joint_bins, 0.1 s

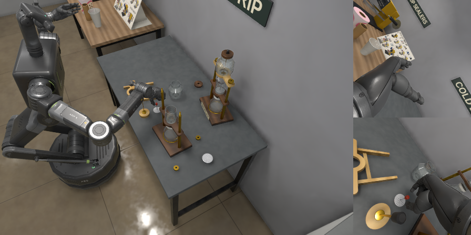R joints 81 42 -72 91 74 -58 4, 594 -146 85, 0 0 -100, 74 67 1, 18, tips 15 24 124, 16 69 125, 6 44 75, -10 40 66, -22 39 60. L joints -7 22 110 143 91 -79 87, 199 491 368, 95 -30 12, -31 -95 7, 96, tips 15 12 123, 21 -106 124, 4 -106 125, -13 -107 122, -28 -104 102. Torso joints 180. Base. Camera 496 -1075 1138, 14 59 -79, 97 -23 0

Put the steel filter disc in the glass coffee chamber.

126 128 128 128 127 130 128 47 128 128 128 128 128 128 128 128 128 128 128 128 128 128 128 128 128 128 128 128 128 128 255 128 128 128 128 128 128 128 128 128 128 128 128 128 128 128 128 128 128 128
